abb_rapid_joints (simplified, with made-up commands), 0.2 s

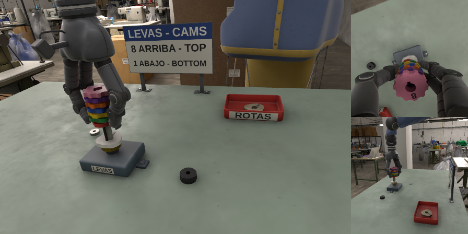R joints 116 16 -125 82 -67 28 -113, 889 -77 117, 0 0 -100, -5 -100 0, 44, tips 0 -34 176, 15 33 178, -15 32 178. Torso joints 625. Camera 1140 293 315, -70 -54 -46, -58 81 -8
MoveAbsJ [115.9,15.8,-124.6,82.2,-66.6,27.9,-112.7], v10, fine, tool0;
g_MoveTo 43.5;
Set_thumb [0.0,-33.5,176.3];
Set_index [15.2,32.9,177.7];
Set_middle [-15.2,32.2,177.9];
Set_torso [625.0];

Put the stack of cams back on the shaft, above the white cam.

MoveAbsJ [115.3,15.9,-124.7,82.3,-66.2,27.4,-112.6], v50, fine, tool0;
g_MoveTo 28.9;
Set_thumb [0.0,-24.3,173.4];
Set_index [15.2,25.8,176.3];
Set_middle [-15.2,24.5,176.0];
